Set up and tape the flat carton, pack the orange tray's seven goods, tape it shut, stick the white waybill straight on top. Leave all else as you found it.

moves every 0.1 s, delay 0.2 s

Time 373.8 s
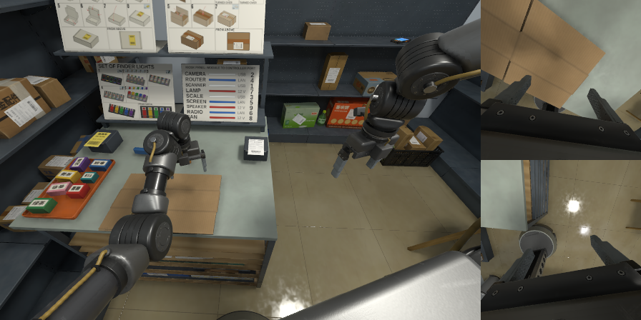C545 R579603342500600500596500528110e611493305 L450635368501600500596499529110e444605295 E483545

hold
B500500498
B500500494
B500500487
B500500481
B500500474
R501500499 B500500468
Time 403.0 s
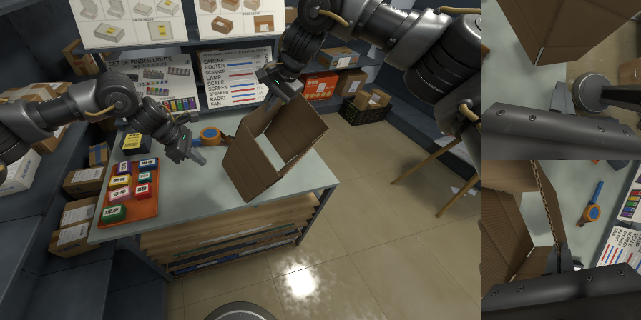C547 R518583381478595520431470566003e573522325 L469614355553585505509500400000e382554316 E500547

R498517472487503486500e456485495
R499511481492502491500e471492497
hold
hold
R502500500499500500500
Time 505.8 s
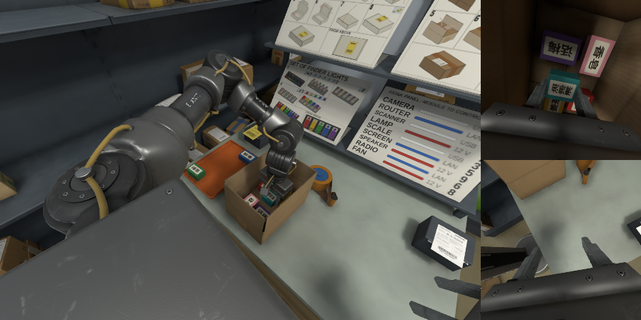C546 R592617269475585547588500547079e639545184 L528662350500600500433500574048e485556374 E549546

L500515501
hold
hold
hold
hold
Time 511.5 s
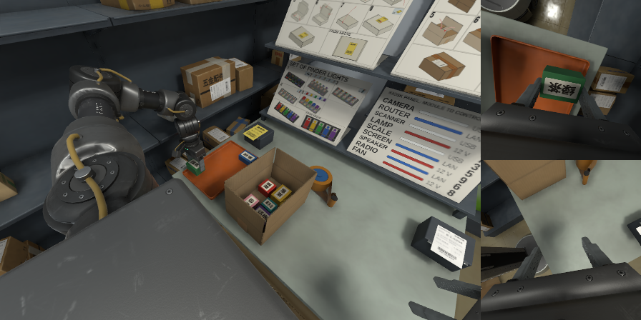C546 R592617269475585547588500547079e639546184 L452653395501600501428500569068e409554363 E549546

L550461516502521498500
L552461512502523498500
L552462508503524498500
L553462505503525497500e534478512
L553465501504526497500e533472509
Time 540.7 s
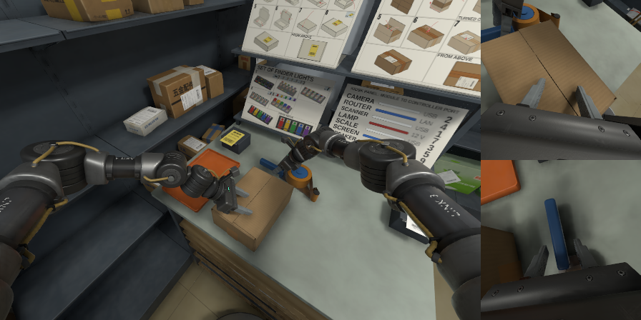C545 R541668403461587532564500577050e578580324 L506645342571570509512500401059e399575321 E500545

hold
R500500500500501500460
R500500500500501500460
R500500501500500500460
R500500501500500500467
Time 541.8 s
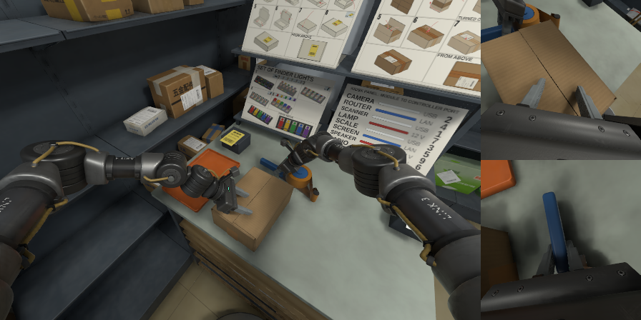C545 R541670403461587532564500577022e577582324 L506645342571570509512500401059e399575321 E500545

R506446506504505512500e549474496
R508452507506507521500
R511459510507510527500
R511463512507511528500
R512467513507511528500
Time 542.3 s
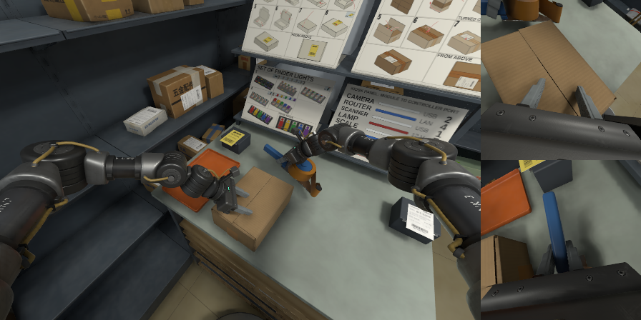C545 R544650406445572543570512570022e599576320 L506645342571570509512500401059e399575321 E500545

R512469512508511528500
R513471512508511528500
R514473511508511528500
R515476512508511528500
R516480511508512529500
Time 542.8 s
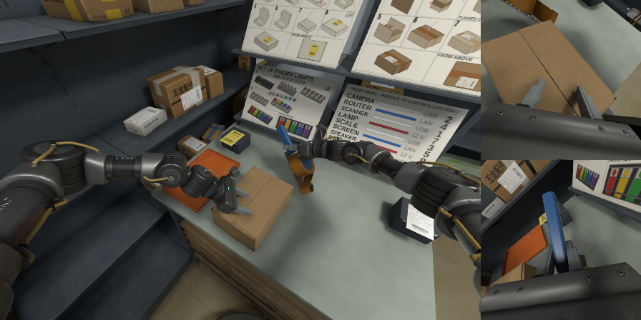C545 R549636411430538560571536561022e610586310 L506645342571570509512500401059e399575321 E500545

R516483511508512528500
R516486510507512528500
R517488511507512528500
R517492510508511528500
R515496508507510526500
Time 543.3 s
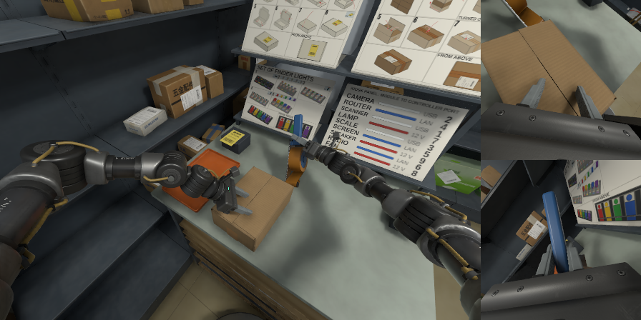C545 R558627417437490577557562554022e603607302 L506645342571570509512500401059e399575321 E500545

R509502505506509522500
R497507501503506514500
R486510496501503507500
R487505496
R493502498
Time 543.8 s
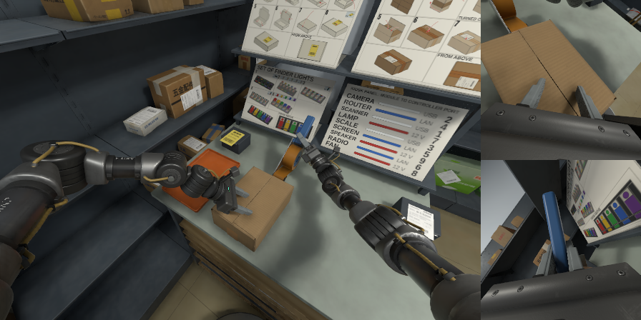C545 R560628418454466582542573554022e586616302 L506645342571570509512500401059e399575321 E500545

hold
hold
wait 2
R499498501
hold
hold
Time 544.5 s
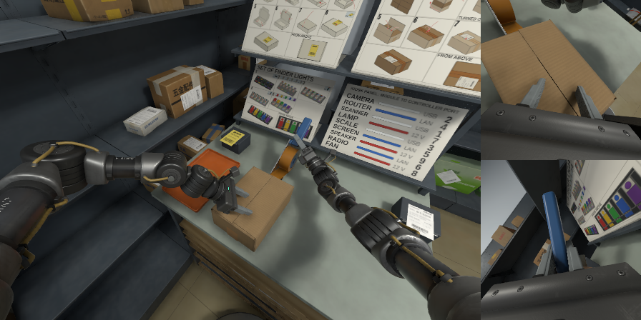C545 R559629417454466582542573554022e585617302 L506645342571570509512500401059e399575321 E500545

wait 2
R499499499
R499499498
R498500498
R498499498
R497500498
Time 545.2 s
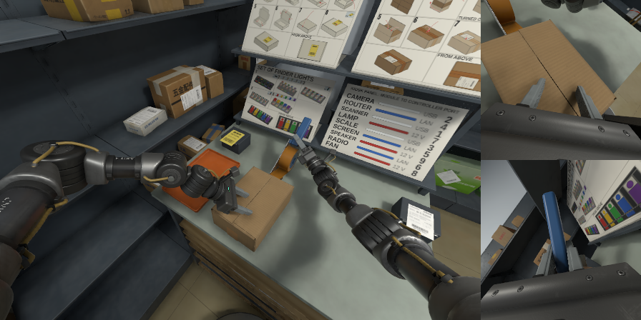C545 R558629417454466582542573554022e586617301 L506645342571570509512500401059e399575321 E500545

R498500497
R497500497
R498499498
R497499498
R500500501 L500500500500500500500
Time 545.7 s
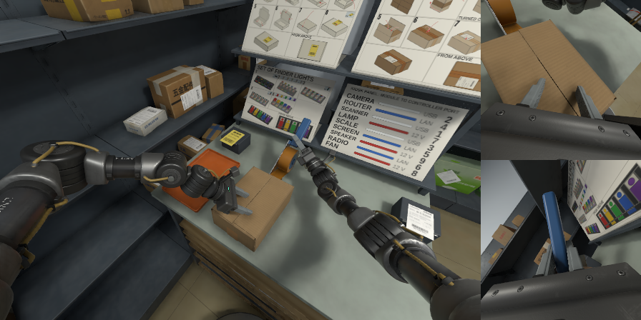C545 R557629416455466582542573554022e587618299 L506645342571570509512500401059e399575321 E500545

hold
hold
hold
R500499500
hold
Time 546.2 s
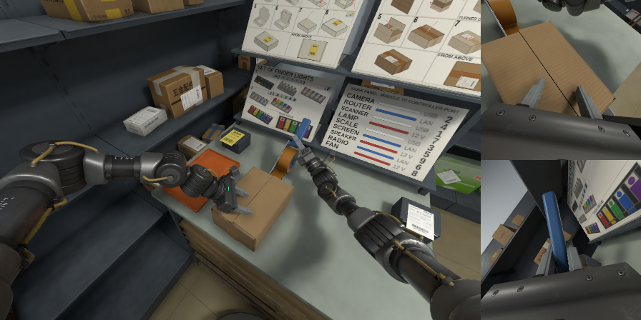C545 R557629416454466582542573554022e587618299 L506645342572569509512500401060e399575321 E500545

L500503500
R499499499 L500505500
L500507500
R498499498 L500508500
R498497498 L499508500
R498493498
R498488499 L498508498
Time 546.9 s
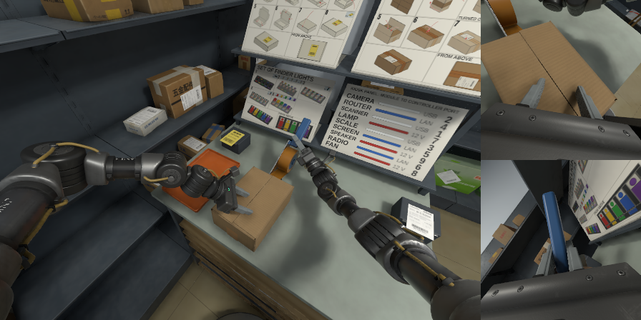C545 R557628415454465582543572554022e587619298 L506645342572569509512500401060e399576321 E500545

R499486500
R499485500
R499485500
R498485499
R498484498500500500500
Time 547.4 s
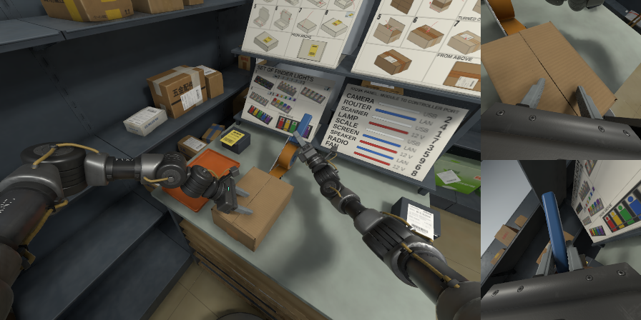C545 R557621415454465582543572554022e592618297 L506645342572569509512500401060e399576321 E500545

R497484497501500499500
R497483497502500498500
R497483497504500497500
R497482497505500497500
R496483496505500497500
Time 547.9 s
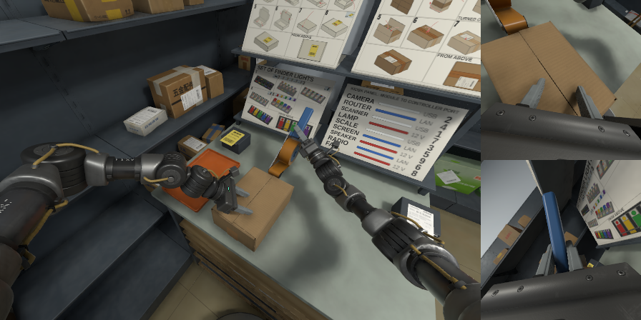C545 R556613414453464581545569557022e597617296 L506645342572569509512500401060e399576321 E500545

R494485494506500496500
R492487491506499495500
R491488489507499495500
R491489489507500495500
R490490489507500495500
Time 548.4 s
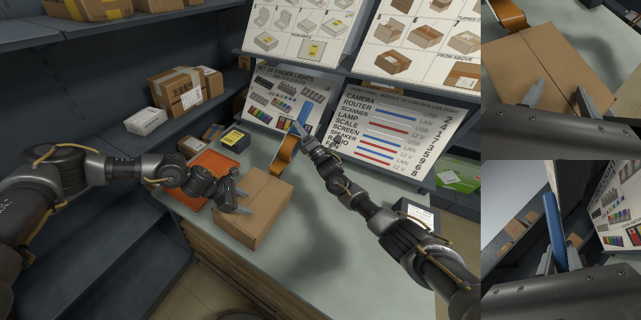C545 R553606410450460576550559564022e601616295 L506645342572569509512500401060e399576321 E500545

R490489489507500495500
R490489489507500495500
R490489488507500495500e508496499
R491490488507500495500
R491489489507500495500
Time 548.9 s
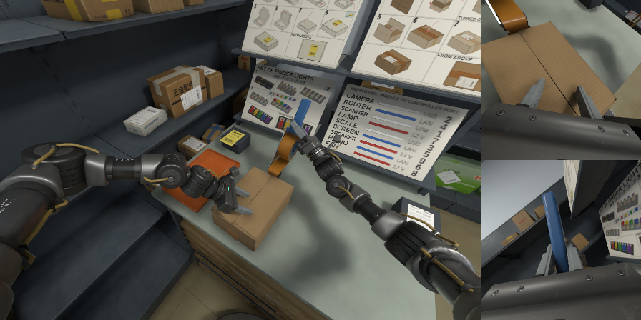C545 R548601404446455571555546570022e604616293 L506645342572569509512500401060e399576321 E500545

R490490489507500495500
R490490489507500495500
R491492489506500495500
R491495490506499495500
R491497490506499496500
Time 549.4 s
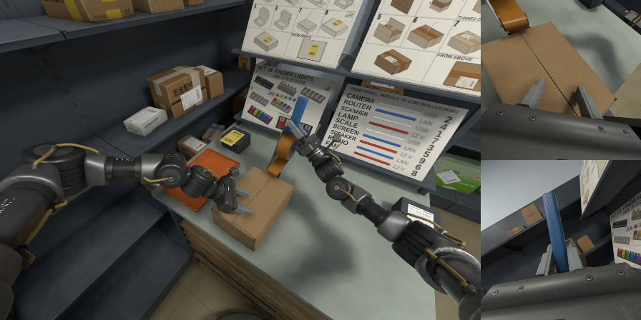C545 R543596398442452566559532574022e607614292 L506645342572569509512500401060e399576321 E500545

R492498491506500496500
R491499490505500496500
R491499490505500496500
R491498490506500496500
R493498492505500496500
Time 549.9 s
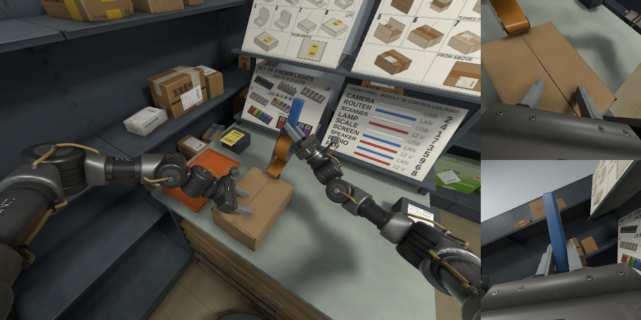C545 R539596393438451562560521577022e608614292 L506645342572569509512500401060e399576321 E500545

R496499496
R499500499501500499500
R500500501
hold
hold
hold
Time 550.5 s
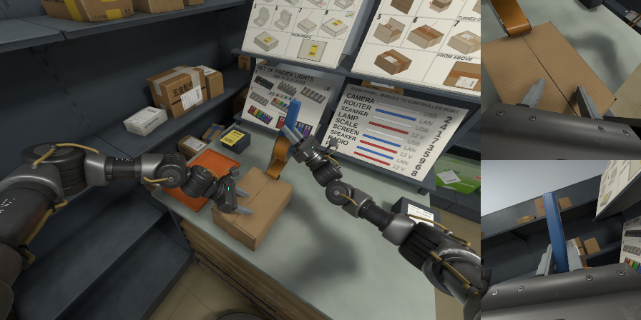C545 R537595390436451559561514578022e609614291 L506645342572569509512500401060e399576321 E500545

hold
R500500501
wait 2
R495500495502500499500
R490500489503500498500
R487500485503500498500
R487500484503500497500
R487500484504500497500
R488500485504499497500
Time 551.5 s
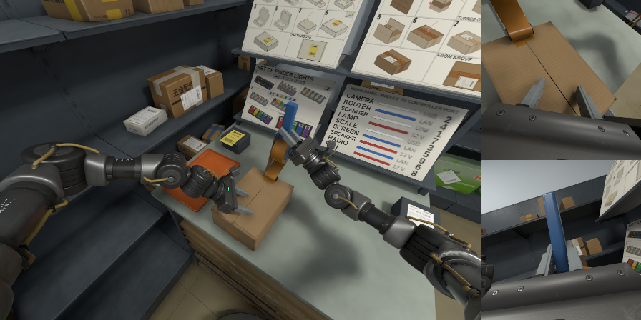C545 R533595385435450558562510578022e610615290 L506645342572569509512500401060e399576321 E500545

R488501485503499498500
R487501485503500498500 L497506501500501502472
R487501485503500497500 L488499509500507501500
R487501485503500497500e503499499 L479493519499514500460
R488501486503500497500 L474493528499518499460
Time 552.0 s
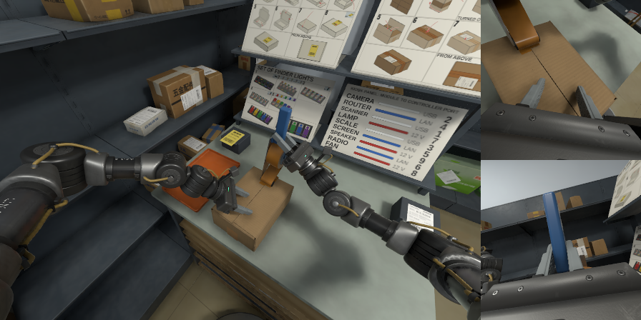C545 R526594377433450555562503578022e611616288 L505645343572569507509500400049e398575321 E500545

R489501487503500498500 L474498529500518498465
R491502488503499498500 L483507519500512498500
R492502489503499498500 L494511508
R492502490503500497500 L500510501
R492502490503500497500
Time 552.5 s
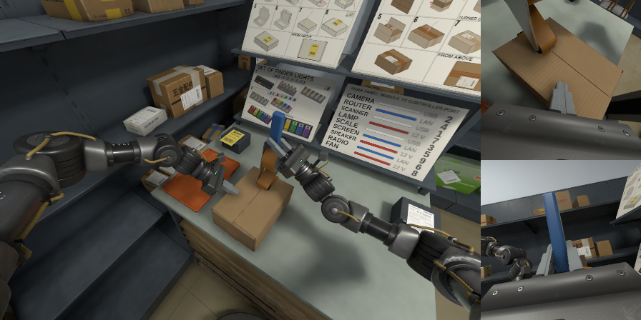C545 R521593370431450552562498579022e612616287 L496645353574567489486500401000e400571322 E500545

R492502491503500498500
R492502491502500498500
R492502491502500498500
R492502491502500498500
R492502491503500498500 L499507499
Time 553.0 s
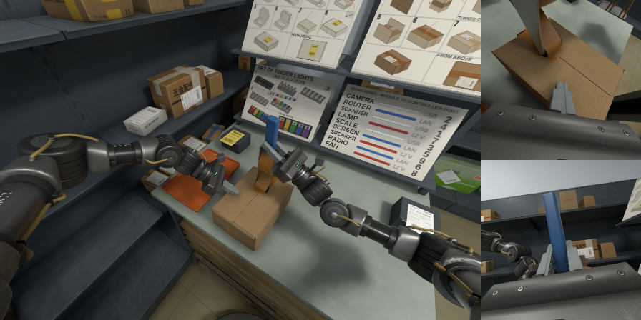C545 R517593365430450551562492578022e612616286 L496645354574566490486501401000e400572323 E500545

R492502491503500498500
R492502491502500498500
R491502491502499498500
R490503488503499497500
R487503485504500497500
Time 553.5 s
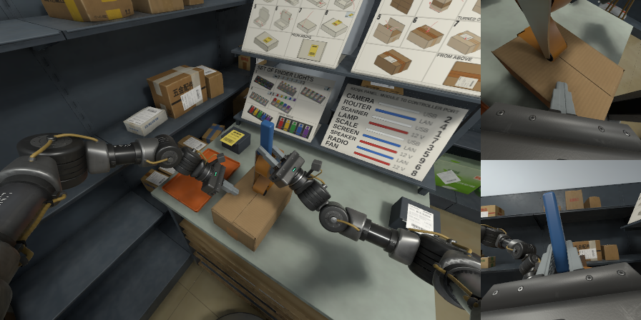C545 R513593360428450549562487578022e612617286 L496645354574566490486501401000e400572323 E500545

R485504482503500497500
R484505481503500497500e498502499
R484506481503500497500
R484506482503500497500
R484507482503499497500
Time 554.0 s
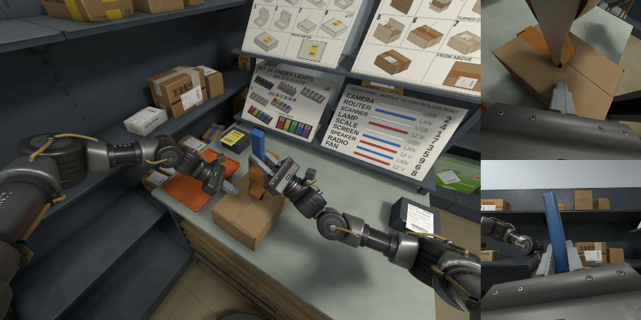C545 R506593351426451545561478576022e611617286 L496645354574566490486501401000e400572323 E500545

R484507481503499497500
R484507481503500497500
R483507481502500497500
R483508481502499498500
R484508481502499498500
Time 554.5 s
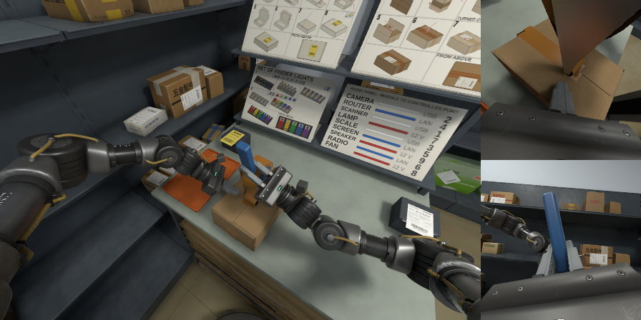C545 R499594341423452541559468574022e609619285 L496645354574566490486501401000e400572323 E500545

R484508481502500498500
R484507482501500497500
R484507481501499498500
R484507481502499498500e492506498
R484507481502500498500e491506498
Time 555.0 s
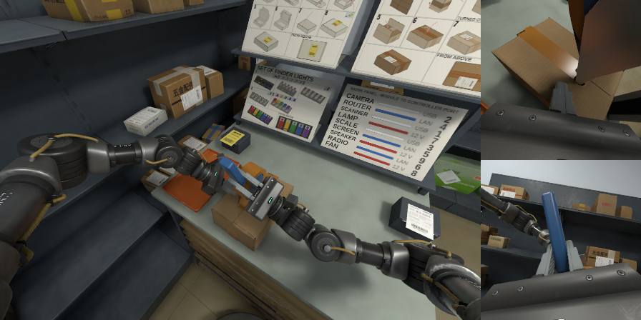C545 R491595332420454538557460572022e606622284 L496645354574566490486501401000e400572323 E500545

R484506482501500498500
R484505481501500498500
R484505481502500498500
R484505481502500498500
R484504481502499498500
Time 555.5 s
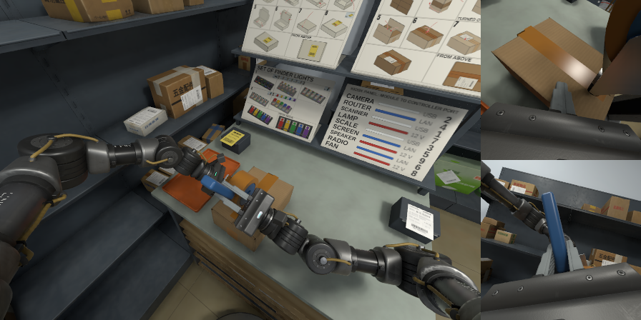C545 R483596321418456535555452569022e602625283 L496645354574566490486501401000e400572323 E500545

R484504481502499498500
R482505479504500496500
R474511469512500490500
R466519458521500484500e483505505
R463530454526500480500e482504506
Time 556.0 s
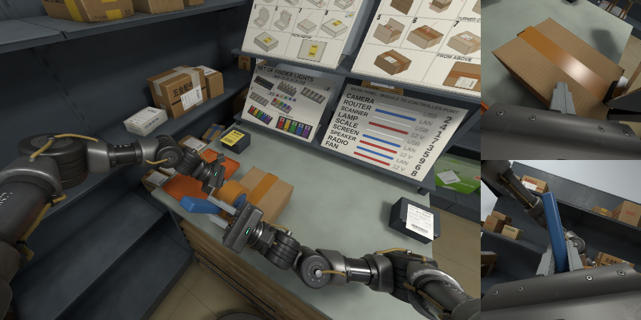C545 R474599310414460531550441563022e596628282 L496645354574566490486501401000e400572323 E500545

R466539458527500479500e482504504
R471549464527499478500e485504502
R476553470527499479500e486504501
R484549480522500483500e490503501
R491542489517500487500
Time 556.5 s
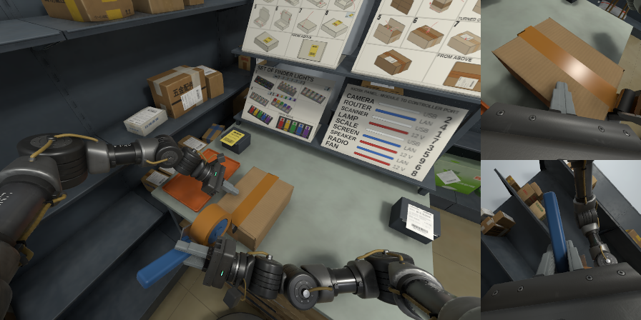C545 R458619290403481517523407528022e588631283 L496645354574566490486501401000e400572323 E500545

R497527498509500492500
R501513502504500496500
R502503503
R502501503
hold
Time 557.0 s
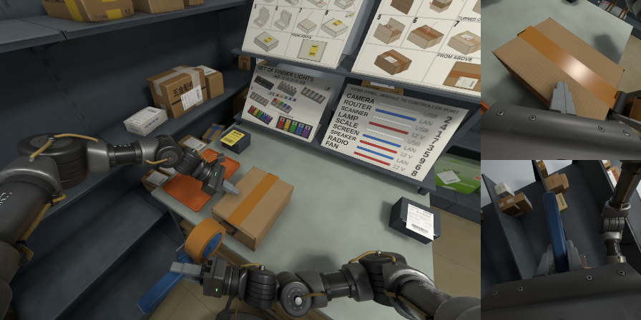C545 R456631287402491515512402514022e586632283 L496645354574566490486501401000e400572323 E500545

hold
R502505504
R503509505
R503512505
R502512505
R502512505
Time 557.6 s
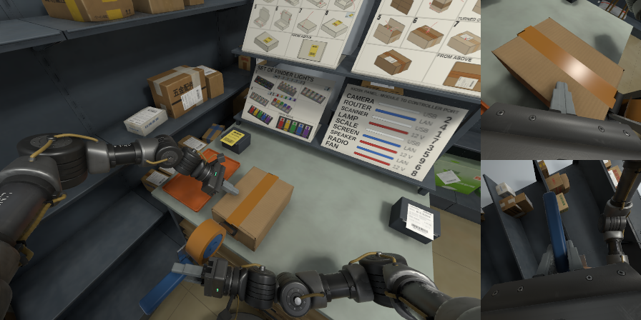C545 R456634287402490514512402515022e587632282 L496645354574566490486501401000e400572323 E500545

R502512504
R502512504
R503507506500501500500
R509482514489501509500
R517456524478501518500
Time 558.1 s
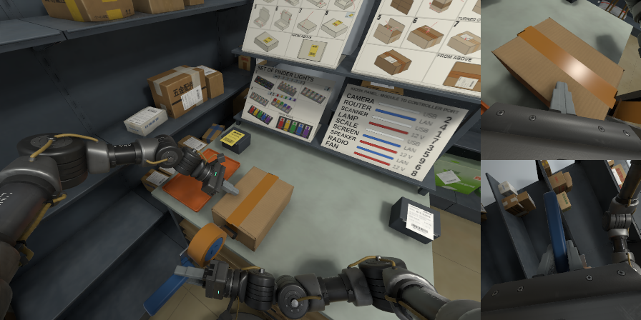C545 R456640287402490514512402515022e586633280 L496645354574566490486501401000e400572323 E500545

R525444533471501523500e516497496
R529445537470500524500e515497496
R528457535475500521500e513498495
R523469531480500517500
R514483519489500509500
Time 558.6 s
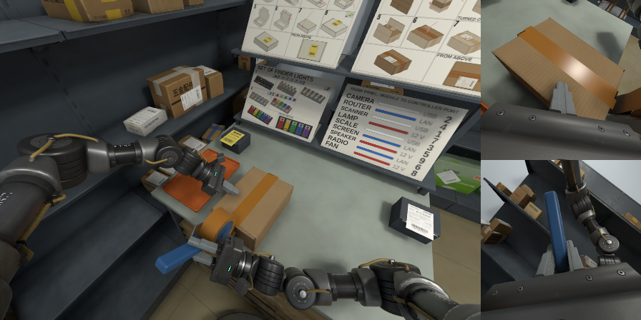C545 R467617301410465525543428555022e592633277 L496645354574566490486501401000e400572323 E500545

hold
R501498502501501500500
hold
hold
R494497494 L499485499
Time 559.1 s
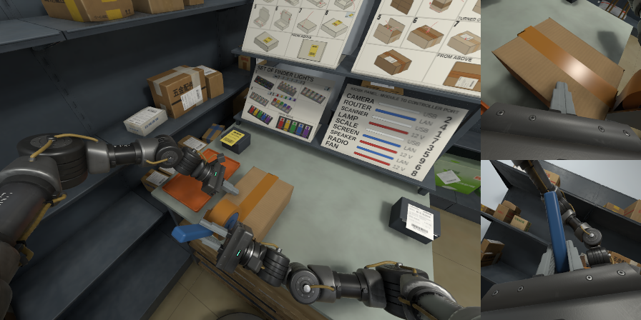C545 R471613306413460529549439562022e594633276 L496645354574566490486501401000e400572323 E500545

R490492485500500499500 L499467499e493475502
R494477476498500501500 L501466501
R506463475496499502500 L500485498
R521457486494493498500
R533459502493486492500e547458538
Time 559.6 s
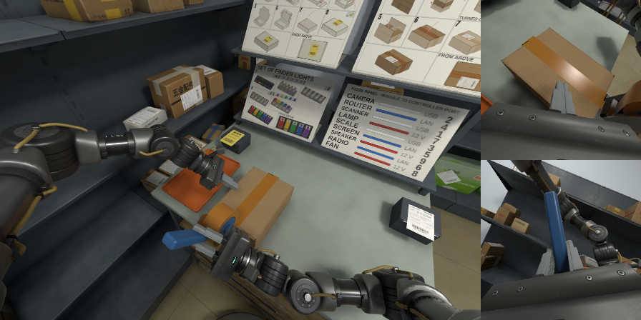C545 R469605298414460531550442564022e593635273 L495636353573567490486500401000e398565323 E500545

R542469518491481486500e563430555
R546480529489480481500e567409553
R546490536487483477500e562401540
R546498540486486474500e551404526
R544507545485491473500e538417515
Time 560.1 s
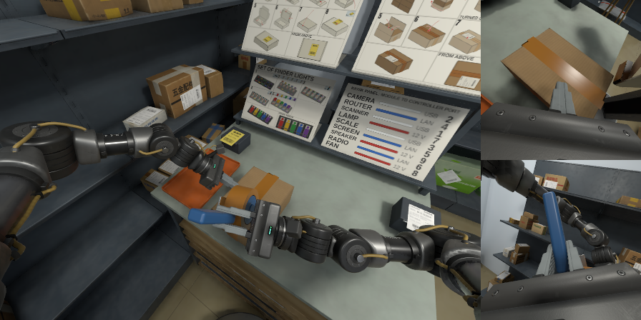C545 R488592305401486510516449585022e620602292 L495636353573567489486500401000e397565322 E500545

R542514549485495473500e522432511
R540521553485499473500e511446510
R538526555485503474500e502457512
R535530554486507475500
R532533554487509476500
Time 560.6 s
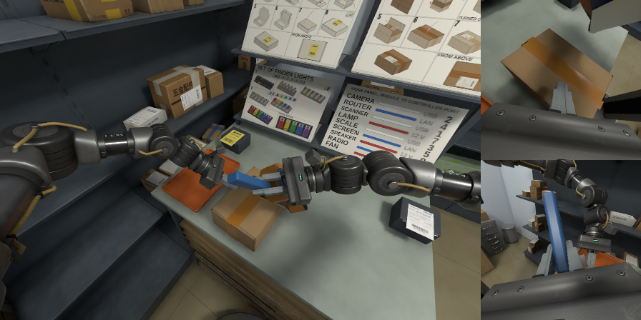C545 R509600329405531500492474596022e631570298 L495636353573567490486500401000e398565322 E500545

R530536554488512478500
R528538554490514480500
R527541554491516481500
R526541553492516482500e475493521
R524542552492518484500e472498522
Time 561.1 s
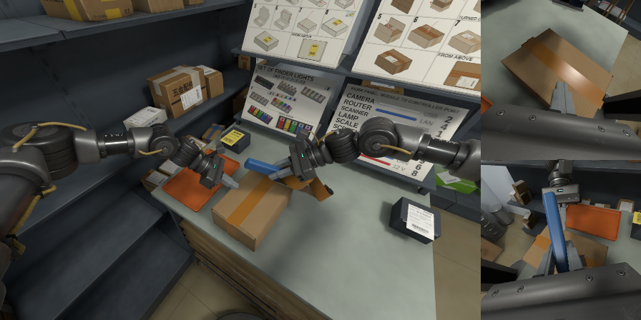C545 R523618355422562507506495600022e623563307 L495636353573567490486500401000e398565322 E500545

R523542552494519485500e470501522
R521544551494520486500e467507520
R521545551496520487500e464512520
R519545550496520489500e460515519 L500499500
R518546549497521490500e456517518
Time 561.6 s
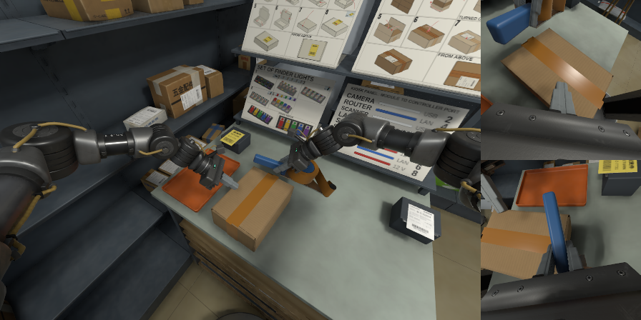C545 R534640380442579520535503594022e608566317 L495636353573567490486500401000e398565322 E500545

R516545547498520491500
R514542542499518492500
R510536529499513494500
R506527515500508497500
R504521506
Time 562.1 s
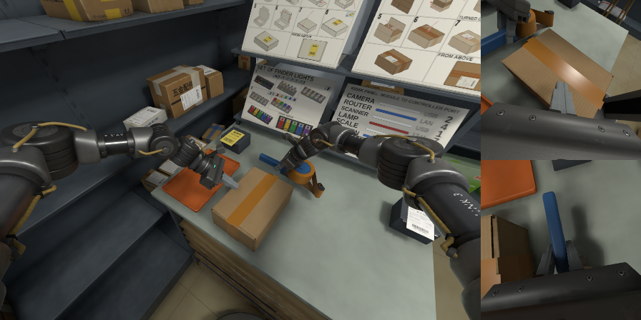C545 R540662401459586530560501580022e585577323 L495636353573567490486500401000e398565322 E500545

R503519501500502499524
R502511500
hold
hold
hold
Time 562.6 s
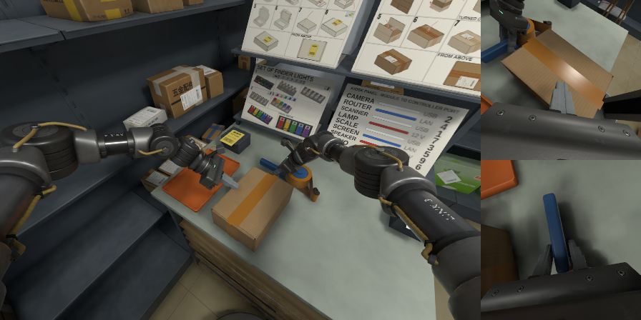C545 R541670403460586532563500578038e578582324 L495636353573567490486500401000e398565323 E500545

hold
R500500500
hold
hold
hold
hold
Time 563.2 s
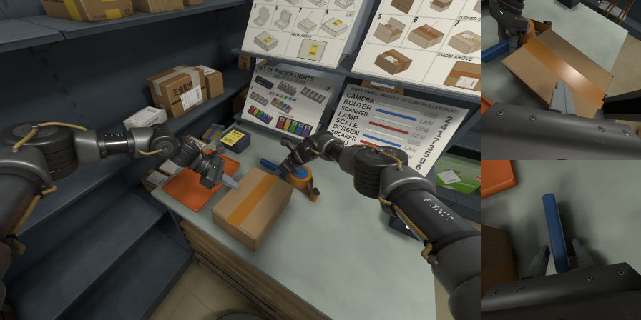C545 R541670403461586532563500578046e578582324 L495636353573567490486500401000e398565323 E500545

hold
hold
R501499499
hold
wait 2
R499479500
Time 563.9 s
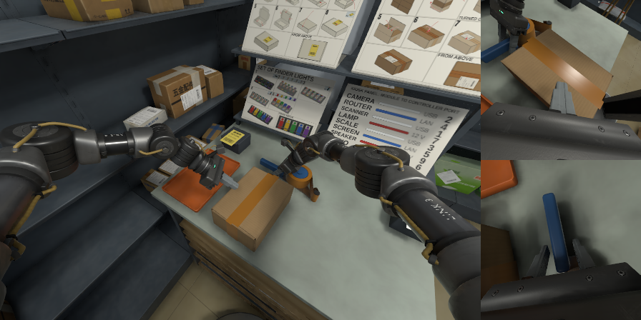C545 R542670402461586532563500578046e579582324 L495636353573567490486500401000e398565323 E500545

R499457500
R500443500
R501447498
R500465499
R500486500
